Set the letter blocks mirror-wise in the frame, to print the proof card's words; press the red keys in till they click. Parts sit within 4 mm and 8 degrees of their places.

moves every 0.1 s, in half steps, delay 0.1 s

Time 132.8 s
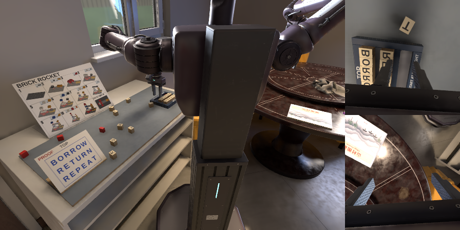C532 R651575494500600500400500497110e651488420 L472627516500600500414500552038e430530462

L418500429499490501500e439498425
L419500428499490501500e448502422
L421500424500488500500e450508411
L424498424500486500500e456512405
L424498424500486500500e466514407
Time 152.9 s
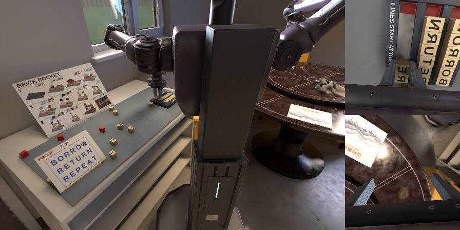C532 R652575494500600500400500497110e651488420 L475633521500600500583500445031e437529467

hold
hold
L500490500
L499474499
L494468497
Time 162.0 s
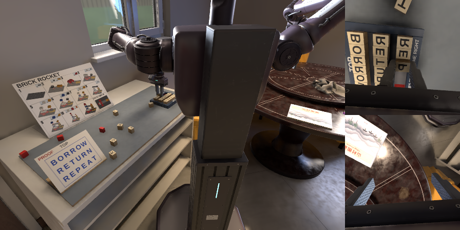C532 R652575494500600500400500497110e651488420 L477632526500600500417500555025e440532469

L497508494
L499504496
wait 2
L499500496500500500510
L499500496500500500506
hold
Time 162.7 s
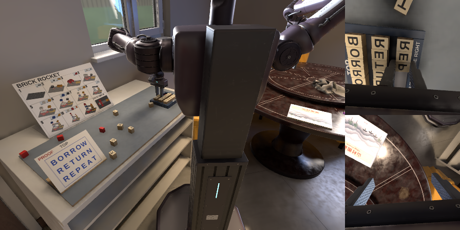C532 R652575494500600500400500497110e651488420 L477633525500600501417499555025e439533469

hold
hold
hold
L499490499
L499474499
L497468497
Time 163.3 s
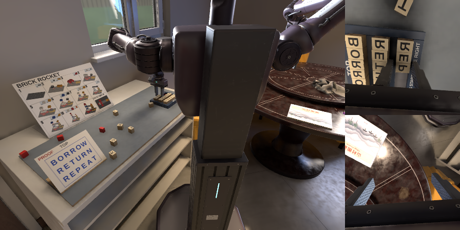C532 R651575494500600500400500497110e651488420 L477633525500600500417499555035e439533469

L493474493
L476486482499502499507
L456494468
L439498456e456490462
L426498446500502500500
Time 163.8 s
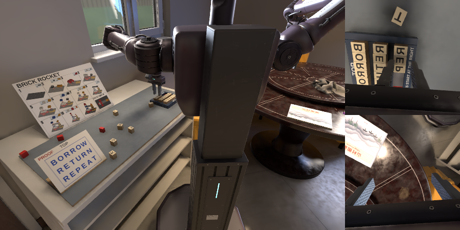C532 R652575494500600500400500497110e651488420 L471627520500600500417500556031e431529462

L419498439
L418500438500502500500
L419500439500504500500
L419500439499504501500
L421498441500504500500
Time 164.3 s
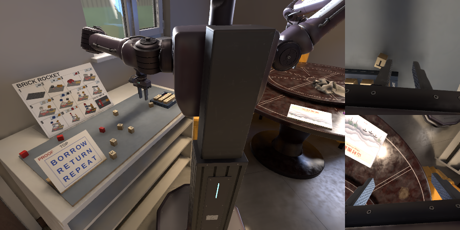C532 R651575494500600500400500497110e651488420 L448628504500600500418500558038e415530442

L421498441500504500500
L421500438e473506428
L419500439500502500500
L422500442501502501500
L426504444499502501500
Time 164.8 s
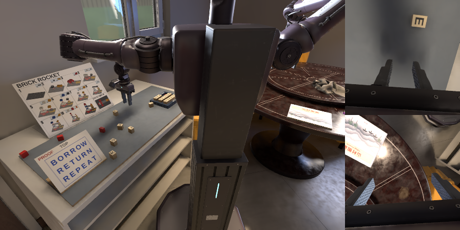C532 R651575494500600500400500497110e651488420 L426628488500600500420500560038e407533419

L442508456
L460514472
L479512484
L493506493501500501500
hold
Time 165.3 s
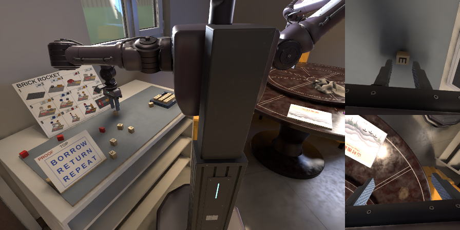C532 R651575494500600500400500497110e651488420 L415630479500600500421500561038e406536411

hold
hold
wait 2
L503498500
hold
hold
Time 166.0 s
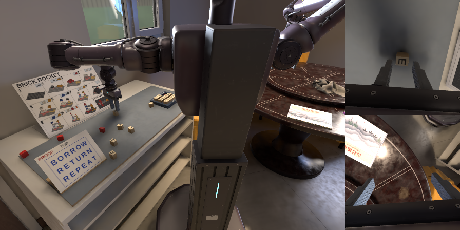C532 R651575494500600500400500497110e651488420 L415630479500600500421500561038e406536411

hold
L501510496500502500500
L500522494499502499500
L499524496
L499518499
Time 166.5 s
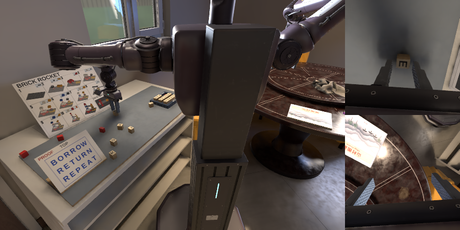C532 R651575494500600500400500497110e651488420 L415634479500600499421501561038e406536412

L500510497
hold
hold
L501498499500500500462
hold
hold
